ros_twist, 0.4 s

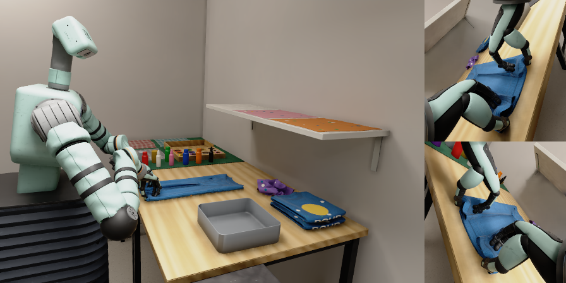R 348 -49 794, 7 3 -100, 90 43 7, 25, tips 12 17 105, 18 55 105, 3 55 105. L 342 56 794, 6 -3 -100, -91 42 -6, 26, tips 12 -16 105, 18 -55 105, 4 -55 105. Base. Camera 158 -1068 1242, 39 90 -22, 92 -39 4

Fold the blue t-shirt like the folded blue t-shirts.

right_twist: {linear: {x: 0.012, y: 0.006, z: -0.002}, angular: {x: 0.00, y: 0.00, z: 0.00}}
right_gripper: {position: 0.012}
right_thumb: {thumb_x: 0.000, thumb_y: 0.011, thumb_z: 0.001}
right_index: {index_x: 0.000, index_y: -0.011, index_z: 0.002}
right_middle: {middle_x: 0.000, middle_y: -0.014, middle_z: 0.000}
left_twist: {linear: {x: 0.013, y: -0.006, z: 0.000}, angular: {x: 0.00, y: 0.00, z: 0.00}}
left_gripper: {position: 0.008}
left_thumb: {thumb_x: 0.000, thumb_y: -0.011, thumb_z: -0.002}
left_index: {index_x: 0.000, index_y: 0.017, index_z: 0.000}
left_middle: {middle_x: 0.000, middle_y: 0.014, middle_z: 0.000}
cmd_vel: {linear: {x: 0.000, y: 0.000}, angular: {z: 0.000}}
